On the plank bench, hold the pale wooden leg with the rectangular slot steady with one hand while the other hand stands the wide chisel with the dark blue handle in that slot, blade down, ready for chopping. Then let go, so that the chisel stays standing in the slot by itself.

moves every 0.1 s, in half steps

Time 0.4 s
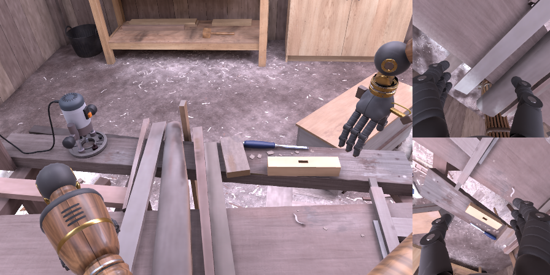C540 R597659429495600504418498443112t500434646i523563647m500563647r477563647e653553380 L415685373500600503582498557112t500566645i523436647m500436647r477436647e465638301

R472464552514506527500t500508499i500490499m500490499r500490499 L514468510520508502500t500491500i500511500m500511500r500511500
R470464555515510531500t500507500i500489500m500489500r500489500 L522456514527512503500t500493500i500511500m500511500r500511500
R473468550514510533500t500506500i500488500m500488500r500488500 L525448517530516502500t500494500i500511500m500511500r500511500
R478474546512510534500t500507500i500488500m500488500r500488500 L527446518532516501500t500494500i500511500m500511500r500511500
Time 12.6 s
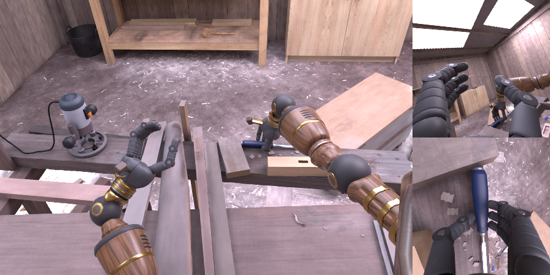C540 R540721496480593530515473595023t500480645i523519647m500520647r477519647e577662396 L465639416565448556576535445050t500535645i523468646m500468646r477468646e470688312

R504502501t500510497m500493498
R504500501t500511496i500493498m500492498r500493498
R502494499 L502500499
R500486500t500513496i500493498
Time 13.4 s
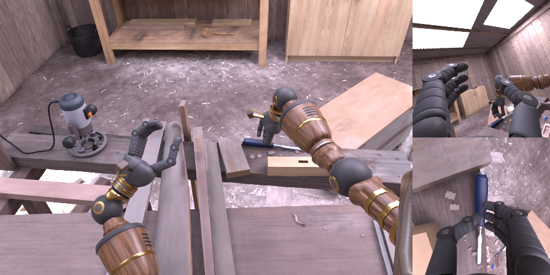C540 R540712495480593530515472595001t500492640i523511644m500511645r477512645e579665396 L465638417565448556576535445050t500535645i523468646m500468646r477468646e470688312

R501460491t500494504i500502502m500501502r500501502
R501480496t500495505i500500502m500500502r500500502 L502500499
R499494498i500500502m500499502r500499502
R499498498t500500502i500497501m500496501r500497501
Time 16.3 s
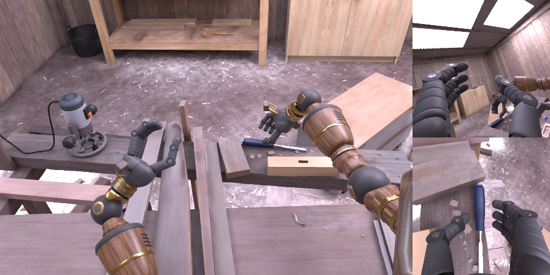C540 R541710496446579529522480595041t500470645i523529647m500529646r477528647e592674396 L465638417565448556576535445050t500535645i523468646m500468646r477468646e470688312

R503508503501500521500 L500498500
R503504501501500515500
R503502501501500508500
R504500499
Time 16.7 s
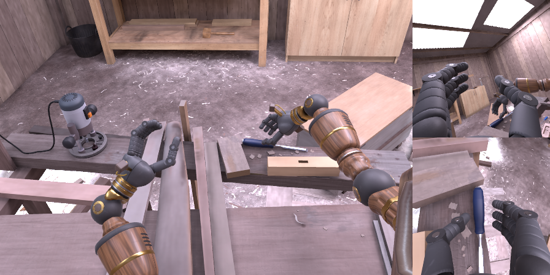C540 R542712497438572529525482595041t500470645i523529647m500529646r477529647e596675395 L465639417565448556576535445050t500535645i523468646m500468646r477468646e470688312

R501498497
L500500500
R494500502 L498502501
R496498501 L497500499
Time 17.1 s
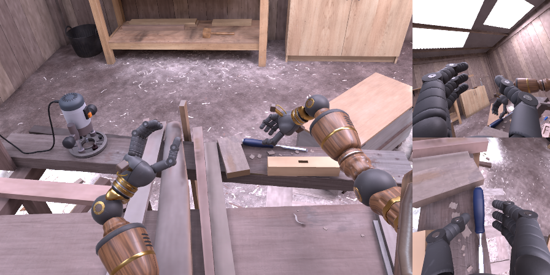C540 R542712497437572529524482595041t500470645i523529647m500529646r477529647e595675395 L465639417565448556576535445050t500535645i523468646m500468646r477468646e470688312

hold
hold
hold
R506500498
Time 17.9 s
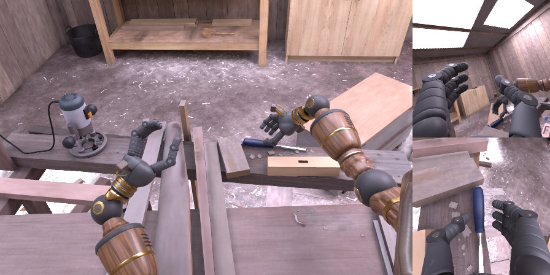C540 R542712497437572529524482595041t500470645i523529647m500529646r477529647e596675395 L465638417565448556576536445050t500535645i523468646m500468646r477468646e470688312

hold
R499502498
R499510498
R499518496498500501500
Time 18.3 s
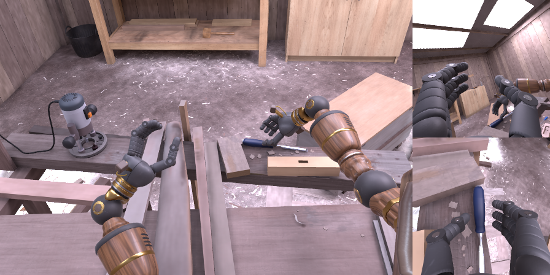C540 R542713496437572529524483595041t500470645i523529647m500529646r477529647e596676395 L465638417565448556576535445050t500535645i523468646m500468646r477468646e470688312

R498524494
R498522494 L501498497
R499522496 L500498500
R502522499 L501500504
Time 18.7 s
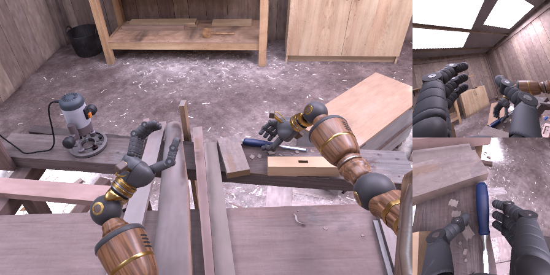C540 R541719495437572529524483595041t500470645i523529647m500529646r477529647e595677395 L465638416565448556576536445050t500535645i523468646m500468646r477468646e470688312

R504520501
R503514501 L502498499
R502508499
R499504498
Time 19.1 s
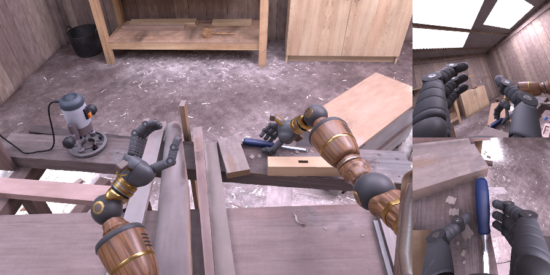C540 R542721496437572529525483595041t500470644i523529647m500529646r477529647e595677395 L465638417565448556576536445050t500535645i523468646m500468646r477468646e470688312

hold
R498504501t500499501
hold
hold
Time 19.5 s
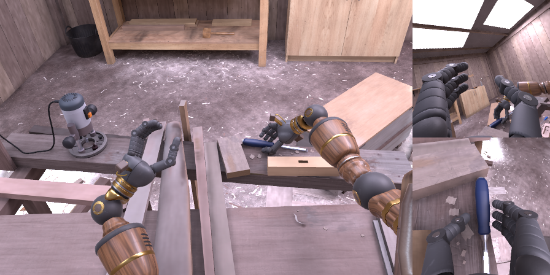C540 R542721496437572529525483596041t500470645i523529647m500529646r477529647e595677395 L465638416565448556576536445050t500535645i523468646m500468646r477468646e470688312

R501506502495500504500t500501500i500499500m500499500r500499500
R501508502492500507500t500506499i500497500m500497500r500496499
R500506500496502506500t500513497i500493499m500493499r500492499
Rt500521493i500488497m500489497r500488497
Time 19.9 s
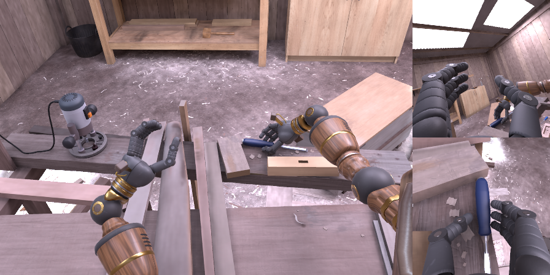C540 R542722496434571526526488596030t500477643i523524646m500525646r477524646e594674396 L465638417565448556576535445050t500535645i523468646m500468646r477468646e470688312

R500502500500500500500t500522492i500487497m500488497r500487497
Rt500518493i500489497m500488497r500487496
R501498497t500514495i500492498m500484496r500486496
R497498499i500491498m500481495r500485496
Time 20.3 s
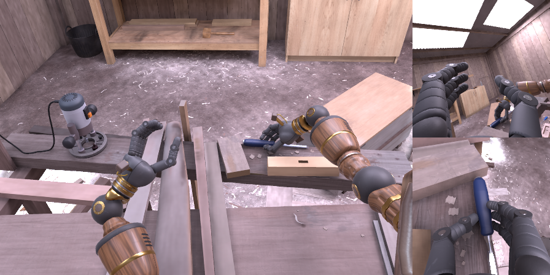C540 R542722496434570526525488596022t500486641i523518645m500525647r477522646e594673396 L465638417565448556576535445050t500535645i523468646m500468646r477468646e470688312

hold
Rr500487496
Rr500488496
R496498495
R498494494
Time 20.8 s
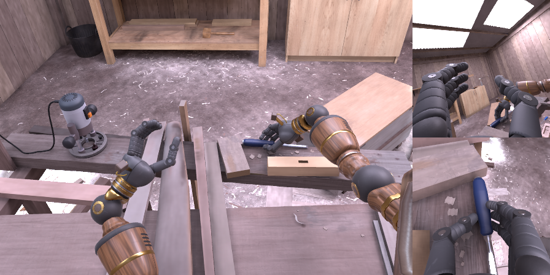C540 R542722496434570527525487596022t500485642i523517645m500524647r477520646e594673396 L465638417565448556576536445050t500535645i523468646m500468646r477468646e470688312

R498488494
R498482494 L501498497
R497474492
R498470488
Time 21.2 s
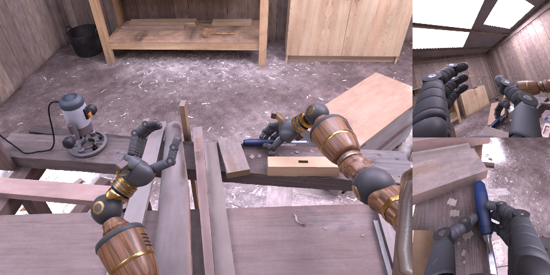C540 R542719496434571526525488596022t500485642i523514644m500525647r477517645e595675396 L465638417565448556576535445050t500535645i523468646m500468646r477468646e470688312

R497470484t500515495i500494499m500479493r500491498
R497470486t500510497i500500501m500481494r500497500
R495472487t500509497m500482494r500498500
R496474489t500511496
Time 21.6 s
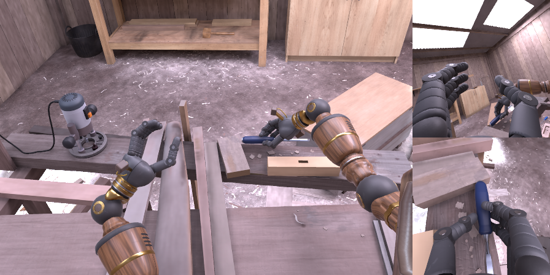C540 R541713493434571526525488596022t500484643i523510644m500524647r477515645e598680394 L465638417565448556576535445050t500535645i523468646m500468646r477468646e470688312

R499482492t500513495i500499500m500481494r500496499
R500486494 L501498497
Rt500511496i500499500r500497500
R502498499t500510497i500501500m500482495r500498500
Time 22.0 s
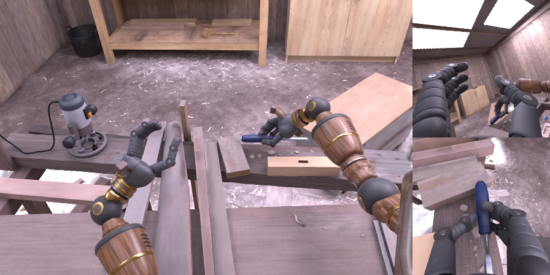C540 R540711491434571526525488596022t500484643i523509644m500524647r477515646e598681393 L465638416565448556576536445050t500535645i523468646m500468646r477468646e470688312

R504500501t500509497m500484495r500499500
Rt500508497i500502501m500486496
Rt500508497i500502501m500487496r500501500
R499496498t500507498i500503501
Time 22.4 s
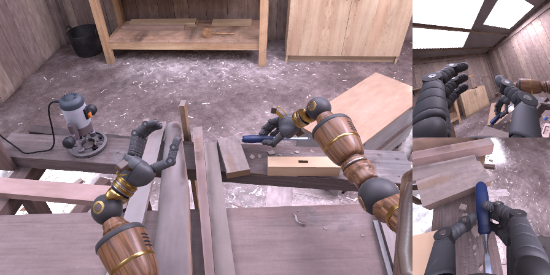C540 R541711492434571526525488596022t500483644i523511645m500523647r477515646e599681393 L465638417565448556576536445050t500535645i523468646m500468646r477468646e470688312

R497496499t500506498r500502501
R496496499i500501500r500496499
R494496500m500489497
Rt500505498
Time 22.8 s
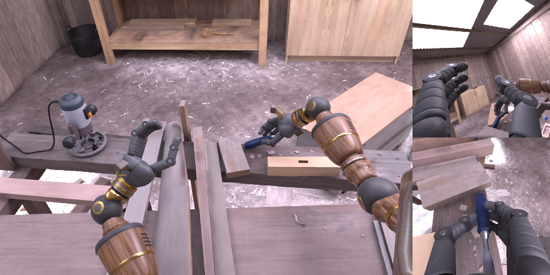C540 R540711492434571526525488596020t500483644i523513645m500521647r477515646e598681393 L465638417565448556576535445050t500535645i523468646m500468646r477468646e470688312

Rm500490497r500497499
Ri500501500m500491497r500498499
R503496497t500507498i500500501m500490497r500497499
Rt500513495i500497499m500487496r500494498
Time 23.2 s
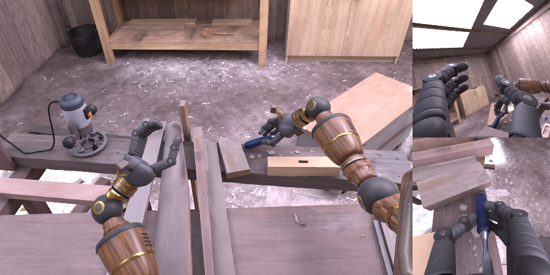C540 R541711491434571526526488596020t500483644i523513645m500520647r477515646e598681393 L466638417565448556576536445050t500535645i523468646m500468646r477468646e470688312

R497498499t500517493i500494498m500485495r500492497
R496498499
R497494497t500515494m500484495
R501488496t500514494i500499500r500493498
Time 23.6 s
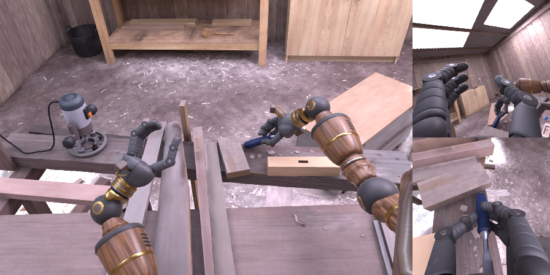C540 R540710491434571526525488596019t500484644i523508643m500521647r477514646e598681393 L465639417565448556576535445050t500535645i523468646m500468646r477468646e470688312

R502484495t500513495i500501501m500485495r500494498
R502480493t500512495
R501478491t500511495m500486495
R503476490i500501500r500495498 L502498499
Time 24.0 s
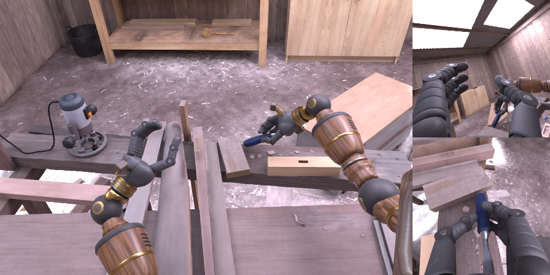C540 R540707490434571526525488596019t500484644i523509644m500521647r477515646e599682393 L465638417565448556576535445050t500535645i523468646m500468646r477468646e470688312

R504478492t500510496
R502480493i500501500
R500484494r500496499
R502486493
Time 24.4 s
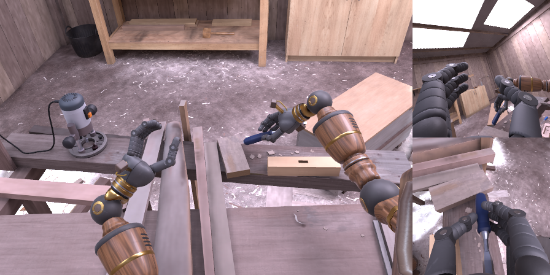C540 R540703489434571526525488596019t500484644i523509644m500521647r477515646e600682393 L465638417565448556576535445050t500535645i523468646m500468646r477468646e470688312

R501490497t500511496 L501498497
R503496501 L503500501
hold
R502498499
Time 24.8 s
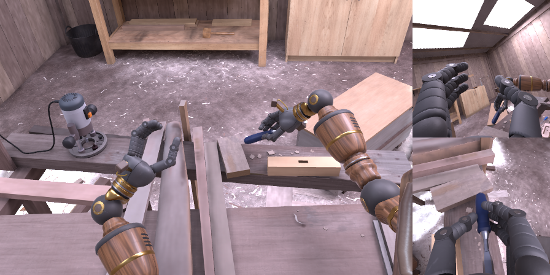C540 R540702489434571526525488596019t500484644i523509644m500521647r477515646e600682393 L465639417565448556576535445050t500535645i523468646m500468646r477468646e470688312

hold
hold
hold
hold
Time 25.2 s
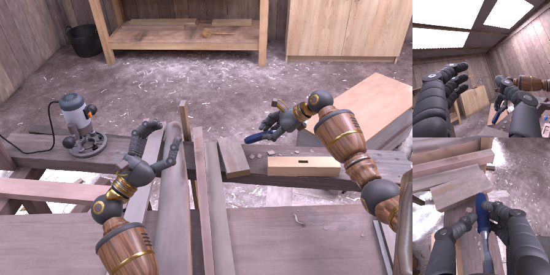C540 R541702489434571526525488596019t500484644i523509644m500521647r477515646e601682393 L466638417565448556576535445050t500535645i523468646m500468646r477468646e470688312

R497500499 L497498497
hold
R501496497 L503498497
R503494497 L503498497
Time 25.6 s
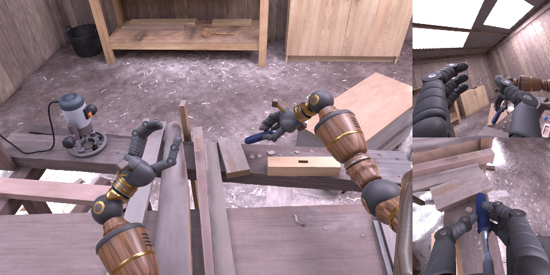C540 R541702488434571526526488596019t500484644i523509644m500521647r477515646e601682392 L466638417565448556576536445050t500535645i523468646m500468646r477468646e470688312

hold
R492498496501498502500 L484504503502502499500
R486492490499496504500 L470508506505508496500
R483484481499492509500 L466512501508514493500
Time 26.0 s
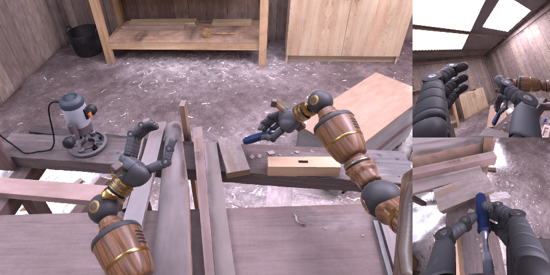C540 R539701487432569525524489597019t500484644i523509644m500521647r477515646e601682392 L462640418566446552574535443050t500535645i523468646m500468646r477468646e468684314

R480476473501488515500 L471516491509516490500
R477470466502486518500 L481514477511518490500
R470464456500482523500 L500512458513520489500
R463458447499478528500 L516510443515520488500
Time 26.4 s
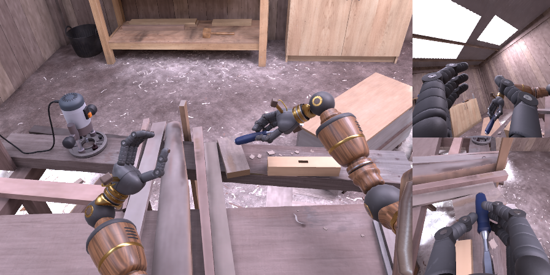C540 R532694478420558516513491599019t500484644i523510644m500521647r477515646e603685391 L459643411567436537568535436050t500535645i523467646m500467646r477467646e463675316

R457454445500476530500 L521510444513520489500
R456454441502476529500 L516506450509516490500
R457454443502476529500t500510496r500497500 L512502466506510494500
R458456447500476530500 L509504484505506496500
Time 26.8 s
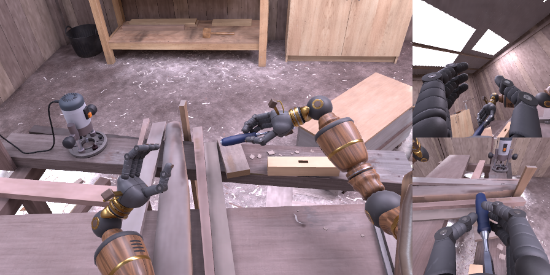C540 R522684465408539500497491600019t500484644i523510644m500521647r477515647e603689389 L462644401566430526564535432050t500535645i523467646m500467646r477467646e467685312

R456458447500476530500
R456458446500476530500
R456454446500476530500 L499496498500502500500
R453454444500476530500i500501501m500487496r500497499
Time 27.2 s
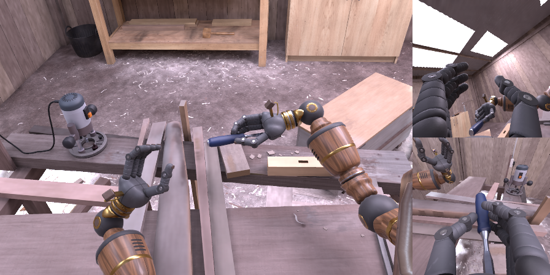C540 R512674453403518483481489598019t500484644i523510644m500521647r477515647e599691387 L462644401566429525563535431050t500535645i523467646m500467646r477467646e467685313

R453456444500476530500
R453458444500476530500t500509496
R451456445502476529500i500501500r500498499 L499500498
R451456445502476529500
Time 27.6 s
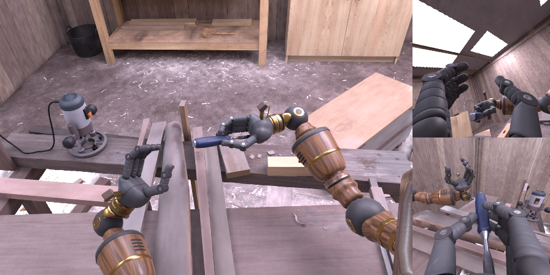C540 R501665441406497465466482592019t500484644i523511645m500521647r477515647e591692386 L462644401566429525563535431050t500535645i523467646m500467646r477467646e467685313

R453456444500476530500
R453456444500476530500
R456454441500476530500t500511496i500499500r500497499
R452454442502476529500m500486495r500496499
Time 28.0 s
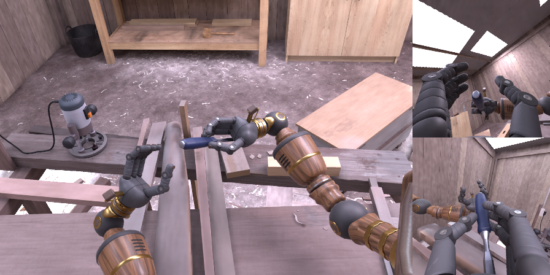C540 R492654428417476449455473585019t500484644i523511645m500521647r477515647e579691384 L463644401566429525563535431050t500535645i523467646m500467646r477467646e468685313

R449456446502476529500 L497500499
R447456446499476528500
R455462450500480525500r500497499
R467466459501484521500
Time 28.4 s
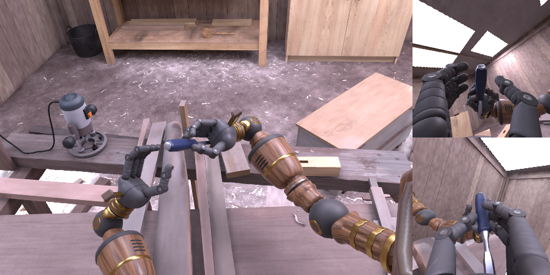C540 R481646417433462436448463577019t500484644i523510645m500521647r477515647e565685382 L462645401566429525563535431050t500535645i523467646m500467646r477467646e467685313

R477476472501488515500
R488484483499492509500 L502498499
R495494493
R501498497 L503498501
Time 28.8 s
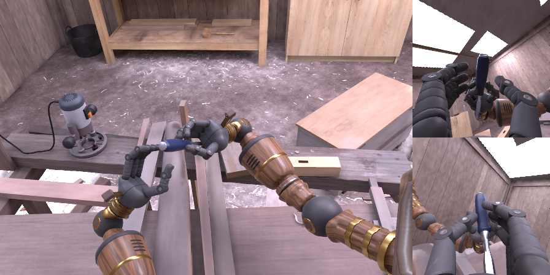C540 R479643414439458433446460574019t500484644i523510645m500521647r477515647e560682381 L462645401566429525563535431050t500535645i523467646m500467646r477467646e467685313

hold
Rt500510496
R501496497 L501498496
hold
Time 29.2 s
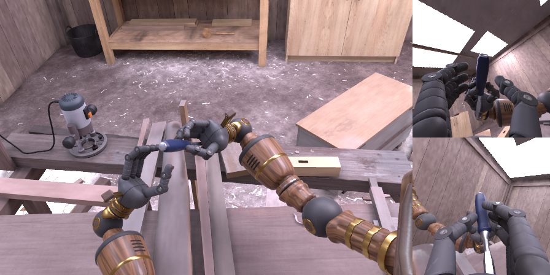C540 R478643413439458433446460574019t500484644i523510645m500521647r477515647e560682381 L462644400566429525563535431050t500535645i523467646m500467646r477467646e467685312

R503498503 L503500501
R506498504 L504498501
hold
hold
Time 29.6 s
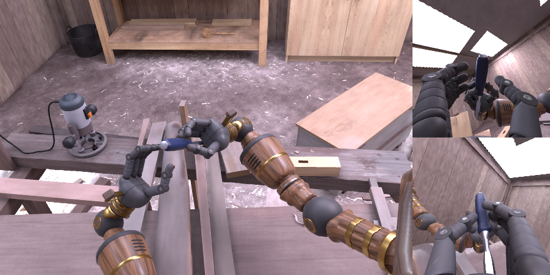C540 R479643414438458433446461575019t500484644i523510645m500521647r477515647e561682381 L463644401566429525563535431050t500535645i523467646m500467646r477467646e468685312

hold
hold
L503496501t500499500i500501500m500501500r500501500
L507490502
